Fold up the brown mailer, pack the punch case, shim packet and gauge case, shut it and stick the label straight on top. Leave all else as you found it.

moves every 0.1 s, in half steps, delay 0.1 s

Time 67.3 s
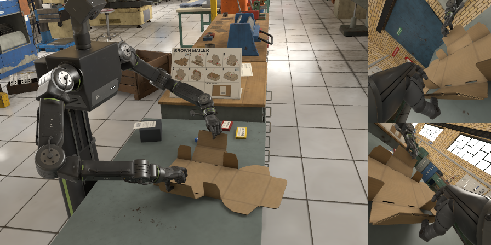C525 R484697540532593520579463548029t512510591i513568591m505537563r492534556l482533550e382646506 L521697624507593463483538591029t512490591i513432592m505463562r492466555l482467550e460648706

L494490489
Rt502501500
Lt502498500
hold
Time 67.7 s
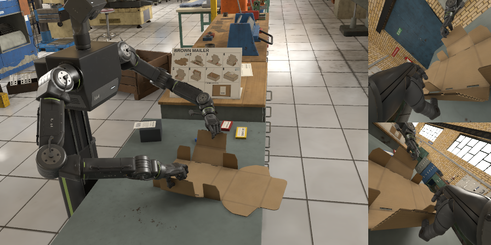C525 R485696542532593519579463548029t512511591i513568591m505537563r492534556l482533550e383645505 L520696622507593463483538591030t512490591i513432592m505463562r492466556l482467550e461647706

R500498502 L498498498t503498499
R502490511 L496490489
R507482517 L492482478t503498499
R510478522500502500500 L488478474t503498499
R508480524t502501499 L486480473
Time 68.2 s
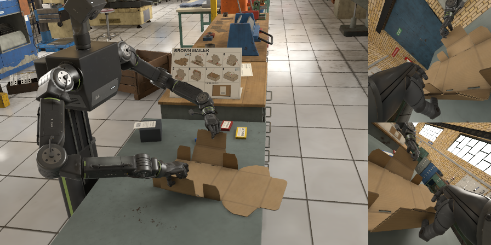C525 R485694543532593519579463548029t512511591i513568591m505537563r492534556l482533550e384645505 L520694621507593463483537591029t512490591i513432592m505463562r492466555l482467550e461647706

R495486515 L481486480t503498499
R481492507502500500500r500499499 L472490487
R462496497t503501499m500499499 L455494490
R449498491500498500500 L441496490498498500500t503498499
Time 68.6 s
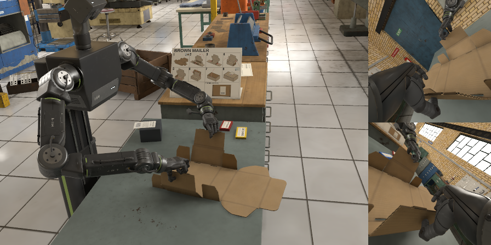C525 R485692546532593519580463548029t512511591i513568591m505537563r492534556l482533550e384645505 L517692617507593463483537591029t512489591i513432592m505463562r492466555l482467550e462646707

R439500489 L431498490500496500500e485486528
R435500489500498500500 L429500490e485486526
R441500490502498500500r500500501 L435498489e488488522
R451502488502498500500 L450500495498498502500t504498499
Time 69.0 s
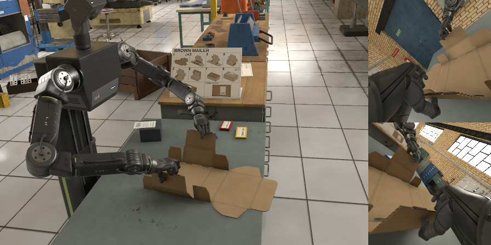C525 R476692544532593519579463549029t513511590i513568591m505537562r492533555l482533549e376641502 L506692615508593464482537591029t513489591i513432592m505463562r492466556l482467550e459644712

R461508469r500501501 L478508521
R464518447 L506518550
R464526427m501499500 L526526573
R462530416 L532530585t501499499
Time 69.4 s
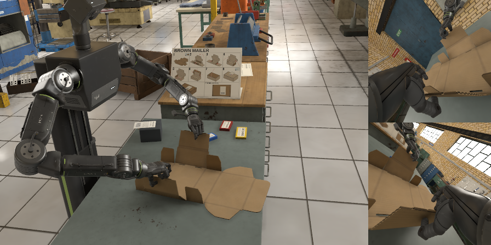C525 R468693538532593520579463549028t514512590i513568591m505536562r492534555l482533550e369637500 L501693618508593463481538591028t515488590i513432592m505463562r492466555l482467550e456642716

R462528414t499499500m500500501 L534528587
R467518423t498499500m499501500 L531518578t499501500
R478484450 L519484552t498502501
R490452478e489460482 L508452524t498502501
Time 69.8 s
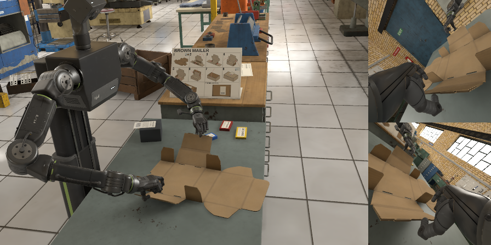C525 R461698523532593521579462549028t514512590i513568591m505536562r492534556l482533550e362637501 L508698634508592463481538590027t515487590i513432592m505463562r492466555l482467550e452641720

R496452497 L501450506t498501500
R498472502
hold
hold
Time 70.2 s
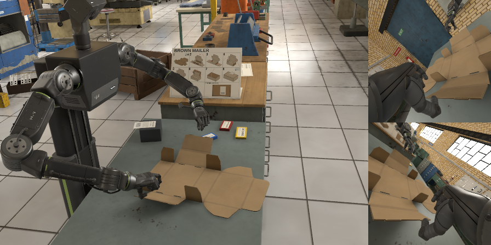C525 R461691521532593520579463549028t513511590i513568591m505537562r492534556l482533550e361632499 L509691636508593463481538591028t513489590i513432592m505463562r492466555l482467550e453636722

hold
Lt500501501i500499501m500500501
Lt501504506i500494507m500500510r500501504l500500501
Lt502510512i501487513m499488530r499498523l501503511
Lt499517512i503483511m498469539r497476543l499492532
Lt500517507i504488505m499451531r498452542l495465539
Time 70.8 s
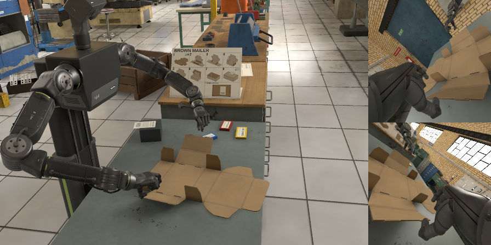C525 R461691521532593520579463549028t513511590i513568591m505537562r492534556l482533550e361632499 L509691635508593463481538591036t514493597i513425600m505463575r491468562l482468553e453636722

Lm500464514r499452524l493447524
Lt499505499i502498499m500478502r500468505
Lm500489499r500483498l499478496
Ll501492497
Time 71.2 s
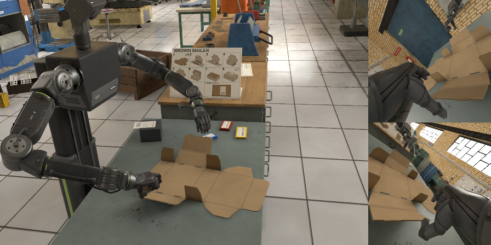C525 R461691521532593520579463549028t513511590i513568591m505537562r492534556l482533550e361632499 L509691635508593463481538591081t514509604i517415606m504418605r490419604l476422590e453636722

Lm500496500l501496498
Rt500499500i500500501 Ll500496498
Rt501497505i500504507m500500507r500499502l500499501
Rt501491511i501512512m499507524r500499515l501497509
Rt500485512i503518511m499531539r498516539l500504528
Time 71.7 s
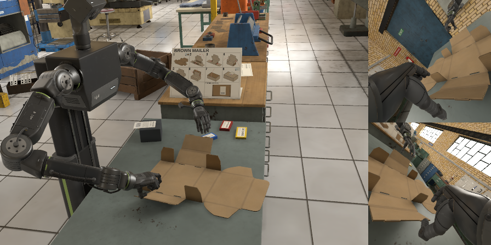C525 R461691521532593520579463549030t513510591i513569593m505537564r492534556l482533550e361632499 L509691635508593463481538591081t513510603i517415605m504410605r489410602l477413586e453636722

Rt498482508i504515506m499550534r497548544l497529540
Rt500488503i504506502m500539519r497552530l493554527
Rt500494500i502502500m500523503r500541508l495545510
Rt500498500m500511500l498526496
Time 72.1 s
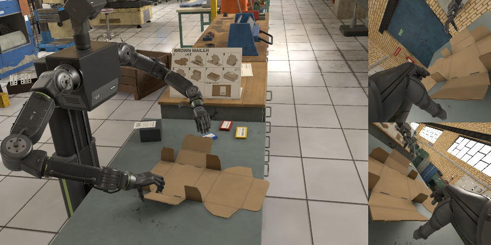C525 R461691521532593520579463549080t513491604i517588604m504579606r489571604l479558592e361632499 L509691635508593463481538591081t512510603i517415605m504410605r489410602l477412586e453636722

Rm500507499r501508498l500509496
Rl500506497
R495498503498498500500t500507501i500494501m500497500r500499499l500495503 L496498499502502498500t500493501i500501500m500503500r500503500l500502501
R487494516490490498500t500512501i500488501m500491500r500492500l500494503 L482494499506510491500t500487501i500506500m500509500r500508500l500506503
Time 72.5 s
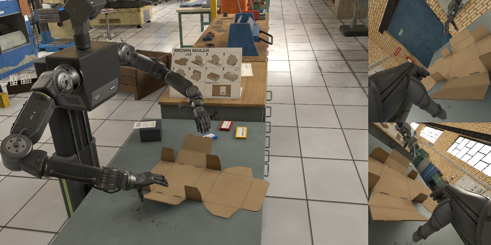C525 R461691521532593520579463549081t513490603i518589604m504589605r490590602l477586587e361632499 L509691635508593463481538591081t512510603i517415605m504410605r489410602l477412586e453636722

R478492533480480497500t500515501i500485501m500488500r500488500 L462492497511520484500t500484501i500509500m500512500r500512500l500508504
R468490553472474495500t500512500i500488500m500488500r500488500l500493502 L440490494514526478500t500487500m500512500r500512500
R462492568470470495500t500512500i500489500m500488500r500488500l500489502 L427492487516528476500t500487500i500508499m500512500r500512500l500505503
R462496579470470495500t500513500i500489500m500488500r500488500l500485501 L420496480517530474500t500487500i500510499m500512500r500512500l500509502
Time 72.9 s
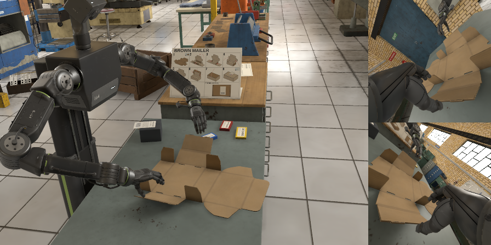C525 R458690526531594514573467560058t513505605i518573605m504577605r490578602l477578590e360629498 L503690635512594467493534594059t512495604i517424606m504422605r489422602l476419589e453633724

R463502583472470495500t500507500i500490500m500488500r500488500l500493500 L419504474516530476500t500492500i500511500m500512500r500512500l500511502
R469508586472470495500t500505500i500495500m500495500r500493500l500496500 L420510468516530476500t500495500i500510500m500510500r500505500l500512501
R473512585472470495500t500503500i500497500m500495500r500495500l500497500 L423514464516530476500i500505500m500505500r500505500l500508499
R477518585470470495500t500499500m500499500r500497500l500497500 L426518461516530476500t500501500i500501500m499500500r500503500l500505499
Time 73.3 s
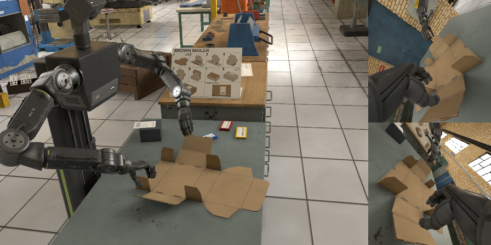C525 R451691540533594503559477577035t513515605i518562605m504564605r490564602l477566592e360626497 L490691631521594474514523596035t512483604i517436605m504436605r489436602l477432593e453630726

R477522583470470495500t500507499i500494499m500497499 L428522461517530474500t501492498i500504499m500502499r500503500
R482524580470472495500t500501500i500499500m500498500 L434524460517530474500t500499500i500502500m500501500
R485522573470472495500t500507499i500497500m500498500 L441522463519530475500t500494499i500503500m500502500
R490520559470472495500t500499500i500503500 L453518467519530475500t500503501i500499501
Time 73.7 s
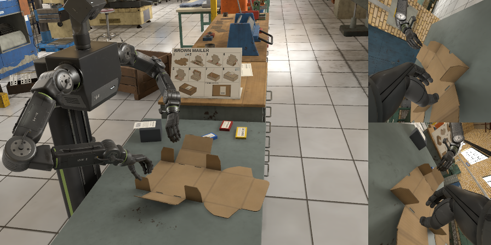C525 R448694554536593492544491590028t513519604i517558605m504561605r490562602l477563592e363635500 L477695624532592479535510593027t513479604i517440605m503439605r489439602l477437592e451637722

R492516545472472495500i500502500 L464514473516528476500
R495510528481480495500 L478510484511518484500
L489504494
hold
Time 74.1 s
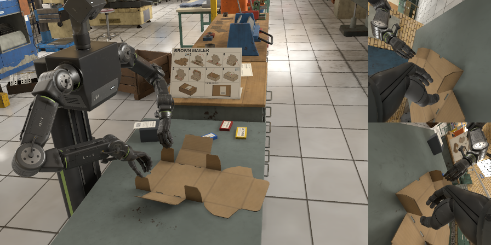C525 R447697563541590483529505596029t513519604i518560605m504560605r490561602l477563592e366642504 L471697619541589482550495587029t513481604i517439606m503440605r489439602l477437592e451644717

hold
hold
R500520500 L498520500
R500540500 L498540500
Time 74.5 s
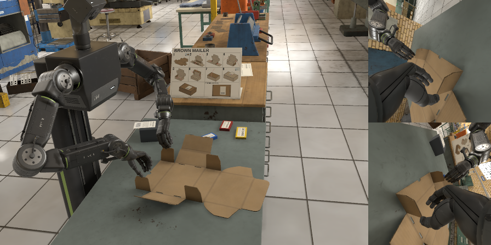C525 R447698563542589482527506596029t513519604i518560605m504560605r490561602l477563592e366643504 L471698619542589482550494586030t513482605i517439606m503440605r489439602l477437592e451645717

R498548500 L498548500
R498542502 L500542502
R498526502 L498526502
hold
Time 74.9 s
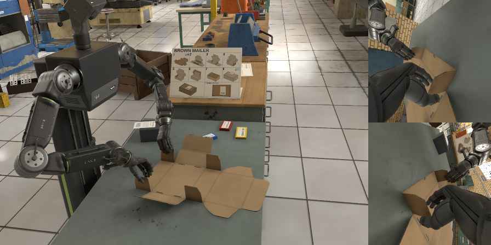C525 R447706563542589483527506596029t513519604i518560605m504560605r490561602l477563592e366645506 L471706619542589482550494586030t513482605i517439606m503440605r489439602l477437592e450647716

hold
hold
Rt500502500i500497500m500498500r500497500l500497500 Lt500497500i500505499m500502500r500503500l500503500
Rt500504500i500495500m500495500r500495500l500495500 Lt500495500i500507499m500505500r500505500l500505500
Ri500495500r500495500l500495500 Lt500495500r500505500l500505500
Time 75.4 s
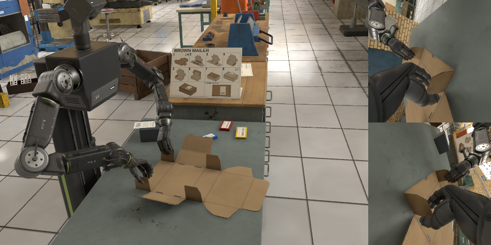C525 R447706563542589482527506596027t513519604i518559605m504559605r490560602l477561592e366646506 L471706619542589482550494586027t513480605i517441605m503441605r489440602l477439592e449648715

Rt500504500i500495500m500495500r500495500l500495500 Lt500495500i500504500m500505500r500505500l500505500
Ri500495500m500495500r500495500l500495500 Lt500496500i500503500m500505500r500505500l500505500
R498500500t499503500i500495500m500495500r500495500l500495500 Lt500496500i500504500m500505500r500506500l500505500
Rt499503500i500495500m500495500r500495500l500495500 Lt500496500i500504500m500505500r500506500l500505500
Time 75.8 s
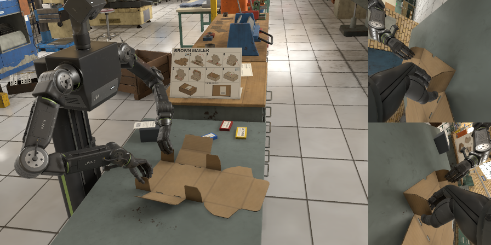C525 R447706563542589482527506596017t513524604i518553605m504553605r490554602l476555592e366646506 L471706619542589482550494586015t513475605i517447605m503447605r489447602l476445592e449648715

Rt500503500i500495500m500495500r500495500l500495500 Lt500495500i501504500m500505500r500506500l500505500
Rt500504500i500495500m500495500r500495500l501495500 Lt500495500i501504500m500505500r500506500l501505500
Rt500504500i500494500m500495500r500495500l501495500 Lt499495500i500504500m500505500r500506500l501505500
Rt500504500i500494500m500495500r500495500l500495500 Lt499495500i500504500m500505500r500505500l500505500
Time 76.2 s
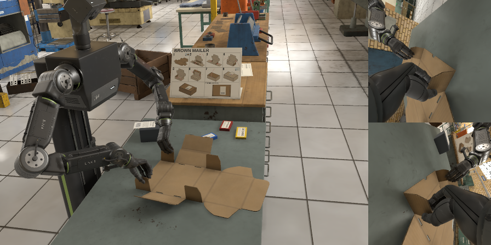C525 R447706563542589482527506596007t513528604i518547606m504547605r490547602l477549592e366646506 L471706619542589482550494586004t513469605i518452605m503453605r489454603l477451592e449648715

Rt500504500m500496500r500495500l500496500 Lt500495500i500504500m500504500l500504500
Rt500501500i500498499m499500500r500496500l500496500 Lt501493498i500503499m500501499r500503500l500504500
Rt501513495i499492496m500498498r500495500l500495500 Lt502480490i499510495m501504497
Rt503526488i499485493m500495496 Lt504469481i498516491m501508495
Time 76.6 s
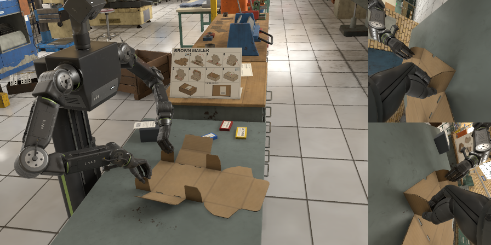C525 R447706563542589482527506596002t513529605i518544606m503543605r490542602l477543592e366646506 L471706619542589482550494586000t513467605i518454606m503456605r489458603l477456592e449647715

Rt505533481i498480490m501492495 Lt505467480i498518491m501509495r501504498
Rt504530482i499479489r501495497 Lt504469481i498519491m500510495r501506497l500501500
Rt504530483i500478489m501492496r501494496 L498500502
R500500500499500504500m500491496 L500502500502500502500
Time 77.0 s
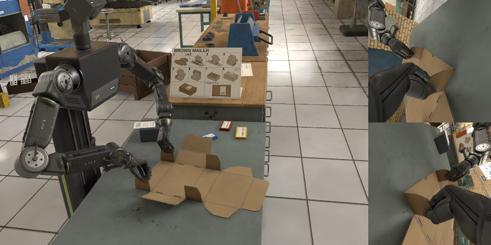C525 R447706563542589483527506596000t513533603i517544606m504542604r490540602l476540592e366646506 L471706619542589482550494586000t514465604i518454605m502457605r489459603l477458592e449648715

R509500497505500515500r501495497 L509500497505500515500
R517496495511500528500m500492496r501496498 L517496493511500528500
R524494490516500537500 L526494488516500537500
R528496489517500542500 L527494486517500542500
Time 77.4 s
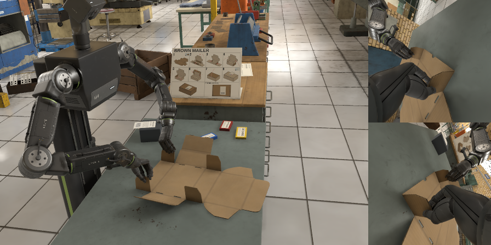C525 R448706563532594486527505596000t513533603i518543606m502541604r489539602l476540592e370645506 L472706619532594486551495586000t513465604i516455605m501457604r489460602l477458592e452648713

R530498489517500542500 L529496485517500542500
R530500489517500542500 L529498485517500542500
R535504488518500540500 L534502481518500540500
R541506487516502537500 L536506480516498537500
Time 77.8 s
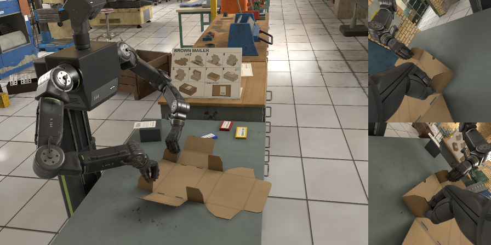C525 R453706561508600497526501597000t514533603i518543606m502541604r489538601l476540592e381646506 L476706616508600496552499585000t513465604i516455605m501458604r489460602l477458592e460649705

R543512485513502529500 L541512477513498529500t503468481m503507497r501502499
R545522484509500520500 L543522477509498520500
R545534484504500511500 L542534479
R542546481t501529483m502491494 L540546481503500505500t502469481r501505498
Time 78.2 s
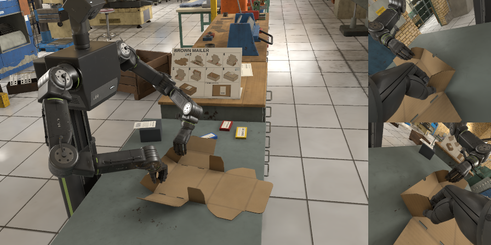C525 R460706559491600505526498597000t514534603i518543606m502542605r489539602l476540592e392648509 L483706613491600503552502585000t514465604i516455605m504457604r489459602l477458592e466651694

R535554484 L533554485t504468480i500517491m500508495r501504498
R524550488 L524552490
R511538494t501528484r503491495 L511540496m499509495r501502499
hold
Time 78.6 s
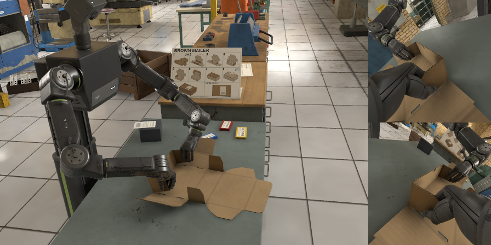C525 R466714556489599505526498597000t513533603i518542606m504543604r488542603l476540592e399650513 L489714610489599504552502585000t516464603i518454605m505457604r489460602l477458592e468653686

Lt501469481i498518491r501503498
hold
Rt502530483m500491495r501493496
Rt501523489i498485493m500493497r501495497 Lt500476487i498514493m502507496
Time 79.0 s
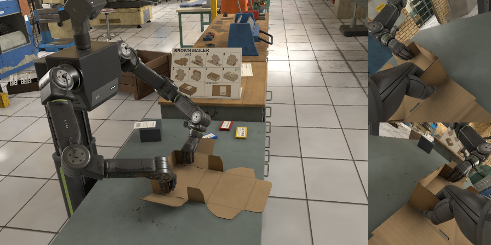C525 R467715556490599505526498597000t513533603i518542605m504542604r490541603l476540592e399651514 L490715610490599504552502585000t516464603i518454605m502457604r490460602l477458592e468654685

Rt500508497i499495498m501498499r500498499 Lt500491497i499505498m501502499r500501500
R496502501t500499500i500501500m502501500r500501500 L496504501t500501500i501499500m500499500r500499500l500499500
R496498501t500499500i500501500m501502500r500502500l500502500 L496500501t501501500i504498501m500499500r500498500l500498500
R496492499t500499500i500502500m500502500r500502500l500503500 L496494501t500501500i501498500m499498500r500497500l500497500
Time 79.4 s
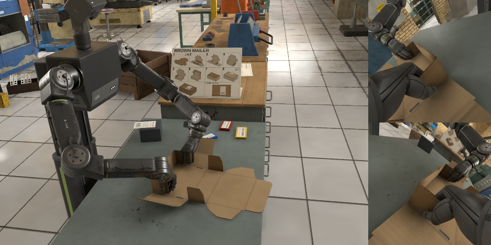C525 R467715556490599505526498597000t513530604i518543606m504543605r489542603l476540592e399651514 L490715610490599504552502585000t516466604i517453605m502456604r490459602l477458592e468654685

R498482500498500498500t500499500i500502500m500503500r501503500l499503500 L498482502t500502500i501498500m499497500r500497500l500497500
R498470500t500495500i500508500m500507500r501507500l500506500 L498470502499500496500t499506500i501495500m499493500r500493500l500495500
R498450502499500496500t500489500i500515500m500512500r501513500l500516500 L500452502t498512500i501489500m500490500r499488500l501488500e513480520
R502436498499500496500t500488501i500515500m500512501r500516500l500516500 L502436498497500495500t497513500i500488500m501488500r499486501l500484500e525466523
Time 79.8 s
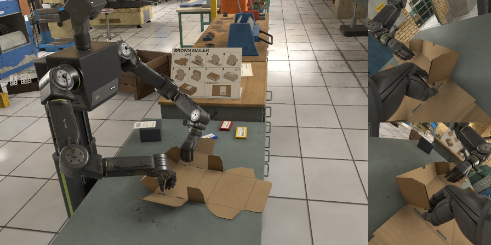C525 R466712556491599504526499597008t513528604i518548606m504548604r490547603l476545592e398650513 L489712610491600504552501585007t516470604i518449605m501451604r489454602l477453592e468653687

R525434486499500496500t500493501i500510500m500510501l500511500 L524434488497500495500i499492500r500491500e534464502
R550442470497500495500r499506499l501508500 L551440476497500495500m502494501r501492500l500492500e543462477
R576452458497500495500t500499500e558472504 L577452465499500496500t499502500e551460454
R589462453497500493500e574462507 L592462459499500496500e555454440
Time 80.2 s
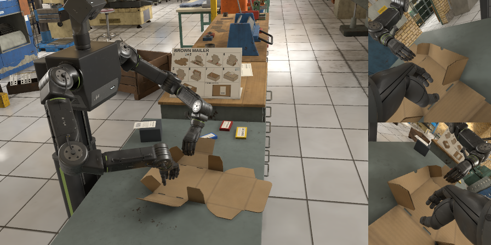C525 R472701553494600502526499597029t513518605i518561606m504560605r490561602l476561592e400646510 L495701607494600502552501585028t513481604i518439605m502441605r489441602l477438592e473647688

R596474452e582464516 L599474458497498493500e549460427
R595482454497500493500e582470528 L598482460497498491500
R579490463497500493500 L581490467497500491500
R557496473497500491500 L559496476497500493500
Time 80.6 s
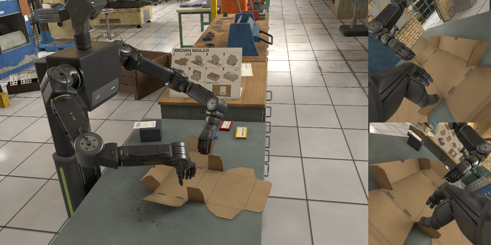C525 R489697544497600502526499597030t513518604i518561606m504560605r489561602l477563592e413641513 L513697600497600501552501586029t513481604i517439605m503440605r490439602l477437592e482641676

R531500485497500493500 L533500487
R511500494
hold
hold
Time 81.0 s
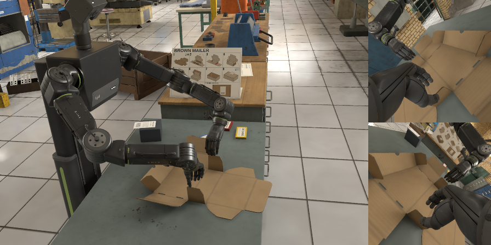C525 R495697541499600501526499597030t513518604i518561606m504560605r489561602l477563592e420639516 L519697597499600500552501586029t513481604i517439605m503440605r490439602l477437592e484639669

L498500502500500498500
R498502500 L498502502
R498520500 L500520502
R498538502 L499538504
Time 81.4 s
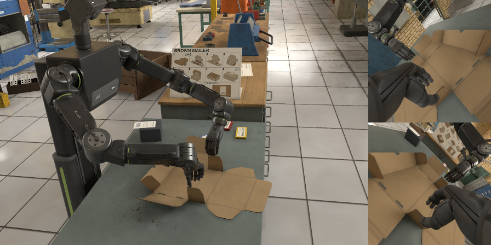C525 R495697541500600500526500597030t513518604i518561606m504560605r489561602l477563592e420639516 L519697597500600500552500586029t513481604i517439605m503440605r490439602l477437592e484639669

R498546502 L498546502
R498542502 L496540501
R498526502 L496524501
hold
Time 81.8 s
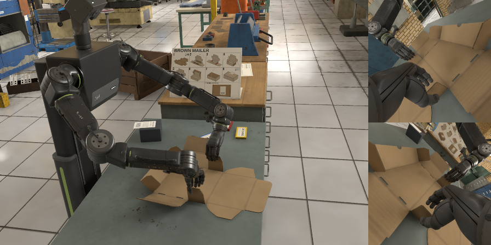C525 R495705541499600501526500597030t513518604i518561606m504560605r489561602l477563592e421641519 L519705597499600500552500586029t513481604i517439605m503440605r490439602l477437592e483642666

L498502500
hold
hold
hold
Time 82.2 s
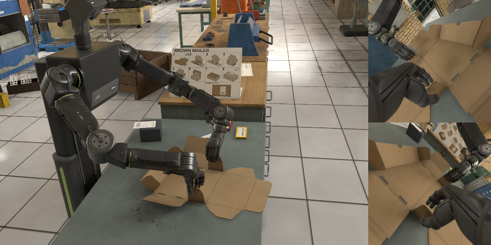C525 R495705541500600500526500597030t513518604i518561606m504560605r489561602l477563592e421642520 L519705597500600500552500586029t513481604i517439605m503440605r490439602l477437592e482642665

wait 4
Rt500505500i500494500m500495500r500496500l500496500 Lt500496500i500504500m500505500r500505500l500504500
hold
Rt500505500i500494500m500494500r500496500l500496500 Lt500496500i500504500m500505500r500505500l500504500
Rt500504500i500494500m500494500r500496500l500495500 Lt500497500i500504500m500505500r500505500l500505500
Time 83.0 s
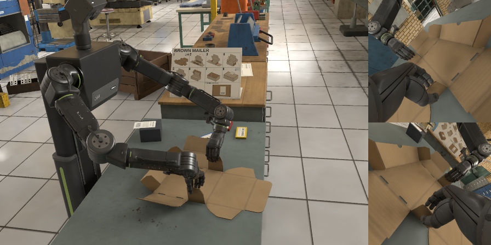C525 R496705541500600500526500597021t513522604i518556606m504556606r489558602l477559592e421642520 L519705597500600500552500586023t513478604i517443605m503444605r490443602l477441592e483642665

Rt500504500i500494500m500494500r500496500l500495500 Lt500497500i500504500m500505500r500505500l500505500
Ri500494500m500494500r500496500l500495500 Lt500497500i500504500m500505500r500505500l500506500
Rt500504500i500493499m500494499r500496500l500494500 Lt500497500i500504500m500505500r500505500l500506500
Rt500504500i500493499m500494499r500496500l500494500 Lt500497500i500504500m500505500r500505500l500506500
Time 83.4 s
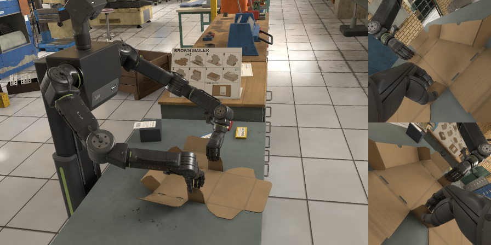C525 R496705541500600500526500597010t513526604i518549606m504549606r489553602l477554592e421642520 L519705597500600500552500586014t513475604i517447605m503450605r490449602l477447592e482642665

Rt500504500i500494500m500495500r500496500l500494500 Lt500497500i500505500m500506500r500505500l500506500
Rt500504500m500496500r500496500l500494500 Lt500496500i500505500m500506500r500505500l500506500
Ri500499500r500495500l500495500 Li500505500r500505500
Rt501513495i499493496m500498498r500491500l500493500 Lt499496500i500505500
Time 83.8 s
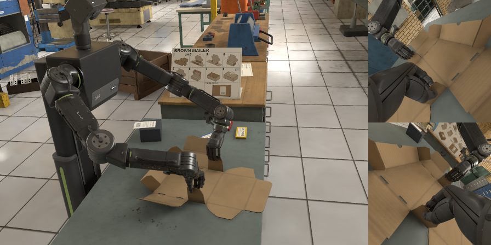C525 R496705541500600500526500597001t513529605i518544606m504543605r489548602l476546592e421642520 L519705597500600500552500586004t513471604i517453605m503456606r490455602l476454592e483642665

Rt503525488i498486493m500495497r500491500 Lt499496500i500505500
Rt505534480i498482489m500493495 Lt500495499i500503499m501503499r500503500l500503500
Lt502482492i499509495m501507496r500504500l500505500
Rt504534481i496479489m501492496r501495498 Lt504471484i499516491m501510494
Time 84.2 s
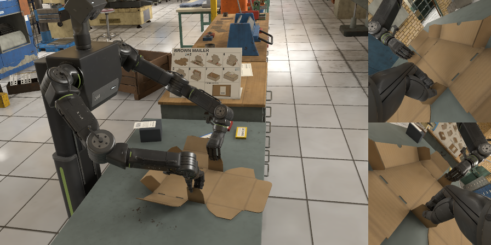C525 R496705541500600500526500597000t514532604i518543606m502541604r489540603l476540592e421642520 L519705597500600500552500586000t513470605i517456606m503458606r490459603l476457592e483642665

Rt504532482i497478488m502491496r502494497 Lt505467481i499518490m501511494
Rt504532482i497477488 L496500499i499518490m501511494r501506497
R491500503497500493500 L491500503497500493500
R483498507491500482500 L483498507493500481500t504469482
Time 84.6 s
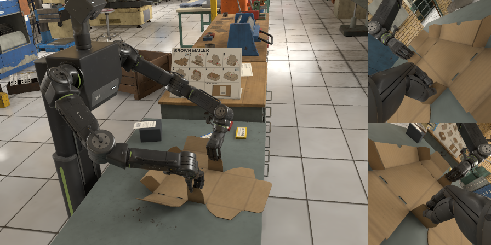C525 R496705541500600500525500597000t514533604i518543606m504541604r490539602l476540592e421642520 L519706597500600500552500585000t513467604i518457605m503459605r489461603l476461592e482642665

R474496512487500471500 L474496510489500470500
R469496513484500465500 L469496513486500465500
R469498515486500463500 L467498513484500465500
R469500515488500465500 L467500513483500467500
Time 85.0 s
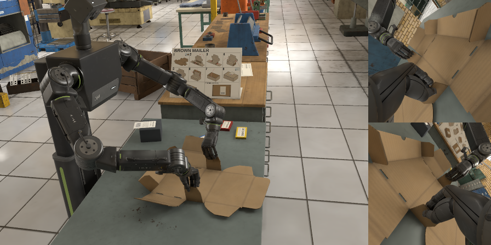C525 R492705542517598492526503597000t514532604i518542606m504541604r490539602l476540592e412644514 L516705598517598493552497586000t514468604i518457605m503459605r489461602l476461592e480644676

R467502517489500472500e443504476 L466502510487500471500e478504557
R464506520492500478500e453502480 L461506512489500480500
R462512522 L457512513
R457520523500500500500 L455520516500500500500
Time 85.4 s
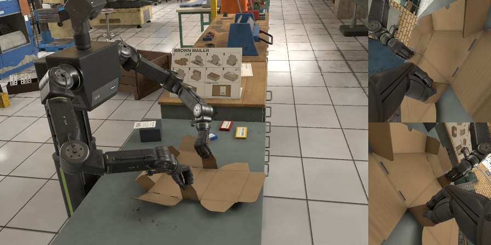C525 R487705545533593486527505596000t514532604i518542605m504541605r490539602l476540592e401645510 L510705600533593486551495586000t513468604i518457605m503459605r489461602l476461592e476645687

R456532521503500507500 L453532516503500507500
R454546518504500511500t505534480i497480489r500496498 L455546516506500511500
R459558515504500511500 L459558515506500511500
R467558513 L469556513
